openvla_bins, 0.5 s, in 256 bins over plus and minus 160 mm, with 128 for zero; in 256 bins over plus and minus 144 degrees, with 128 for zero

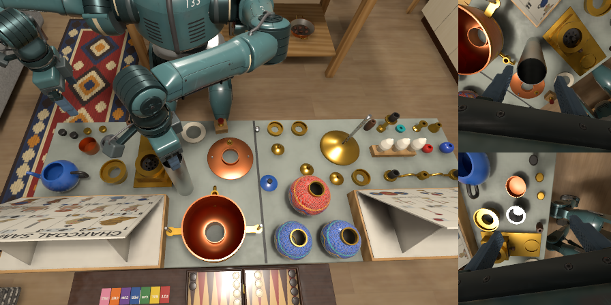R -439 -159 675, -2 43 90, -29 -87 41, 104. L -141 0 553, -3 44 90, -53 -77 36, 65. Base. Camera 770, 2 -44 -90

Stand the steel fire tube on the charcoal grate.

128 128 128 128 128 128 241 131 130 128 128 128 128 152 128 128 128
